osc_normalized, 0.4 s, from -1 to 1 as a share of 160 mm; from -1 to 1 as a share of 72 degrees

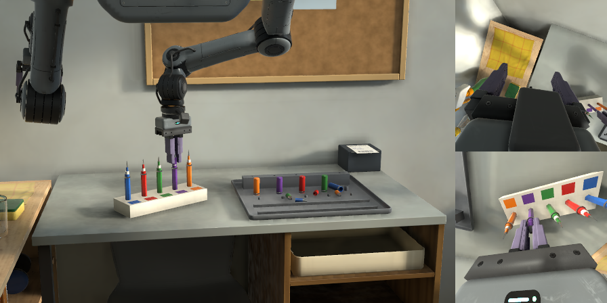R 374 -13 131, 0 0 -100, -47 88 0, 13. L 466 368 326, 40 19 -90, 17 -98 -12, 94. Base. Camera -1459 81 579, 96 -13 -23, -14 -99 0

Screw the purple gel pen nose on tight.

[0.000, 0.001, -0.008, 0.000, -0.003, -0.300, 0.41, 0.000, 0.000, 0.000, 0.000, 0.000, 0.000, -1.00, 0.000, 0.000, 0.000]
